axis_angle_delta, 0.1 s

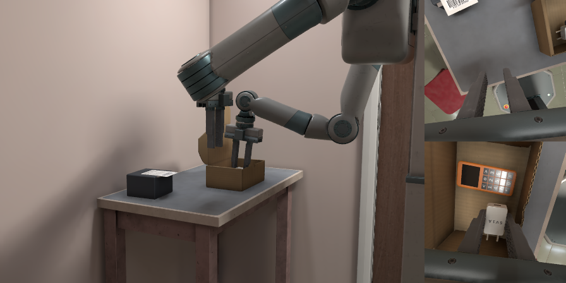R 522 -100 54, 11 0 -99, -99 0 -11, 33. L 510 114 183, 0 0 -100, -17 -98 0, 30. Base. Camera -192 1446 392, 47 -87 -13, -88 -47 0

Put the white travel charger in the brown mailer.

right position: 0.1 -0.1 -2.3; rotation: -0.04 1.00 0.00 5.7; gripper: 2.8
left position: 0.0 0.0 0.0
base: 0.0 0.0 0.0
